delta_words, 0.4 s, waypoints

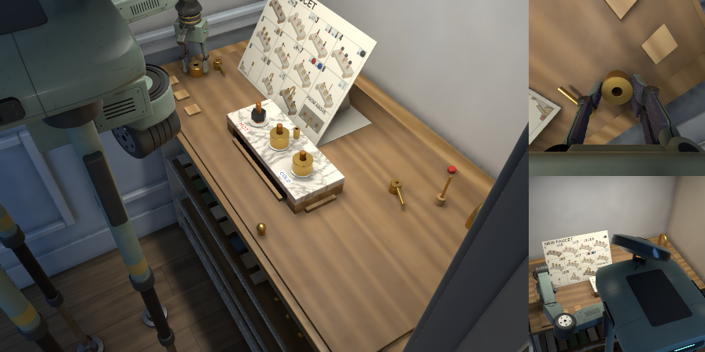R -211 793 1200, 0 100 0, -97 0 26, 45. Base. Camera 838, 0 73 68, 100 0 0

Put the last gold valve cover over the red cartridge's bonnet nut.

R right 15 up 51 near 23 tipaway 0 close 9 B500500500
